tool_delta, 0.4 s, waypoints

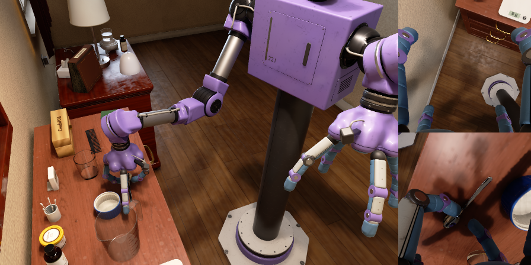R -270 866 772, -2 100 -1, -99 -3 -15, 24, tips 0 -22 163, 146 0 158, 0 22 163, -146 0 157. L 291 491 408, -17 94 -30, -99 -16 7, 195, tips 0 110 179, 110 0 179, 0 -110 179, -110 0 179. Camera 1695, 0 63 78, 100 0 0

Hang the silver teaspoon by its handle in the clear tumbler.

R499496504501500500501t500500500i501500499m500501500r499500499 L500500500
